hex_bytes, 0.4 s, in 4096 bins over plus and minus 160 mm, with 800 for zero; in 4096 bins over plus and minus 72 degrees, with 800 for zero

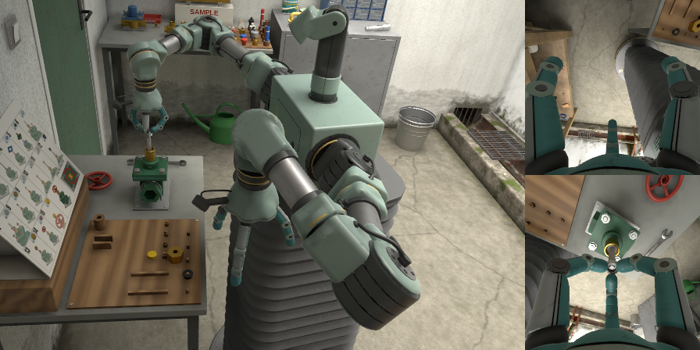R -285 740 1234, 0 100 0, -10 0 99, 15, tips 0 -16 133, 13 7 133, -15 7 132. L 25 601 627, 0 100 0, -73 0 68, 142, tips 0 82 147, 71 -41 147, -71 -41 147. Base. Camera 967, 5 57 82, 100 -9 0

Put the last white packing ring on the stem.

7FF805858800800800FE3800800800800800800800800800800800800800800800000800800800800800800800800800800800800
